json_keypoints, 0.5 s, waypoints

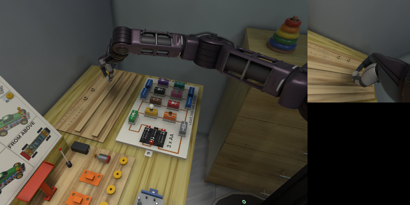R 477 -635 132, 1 0 -100, 42 -91 0, 6, tips 14 26 105, 13 52 106, 5 38 53, -8 35 47, -18 35 43. Base. Camera 529 -28 568, -26 -67 -70, -94 35 2
{"arm": {"points": [476.7, -634.8, 252.0, 472.1, -623.2, 131.9, 482.9, -646.6, 132.0], "thumb": [13.7, 26.4, 104.5], "index": [13.3, 51.8, 105.6], "middle": [5.1, 37.5, 53.1], "ring": [-8.0, 35.0, 47.3], "little": [-18.2, 34.9, 42.8]}, "base": [0.0, 0.0, 0.000]}

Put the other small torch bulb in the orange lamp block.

{"arm": {"points": [476.9, -635.1, 251.5, 473.5, -626.0, 131.5, 481.9, -644.1, 131.6], "thumb": [15.4, 38.4, 101.2], "index": [14.8, 40.1, 101.7], "middle": [5.1, 37.5, 53.0], "ring": [-9.1, 36.0, 47.3], "little": [-17.7, 34.0, 43.7]}, "base": [-72.6, 125.9, -0.071]}
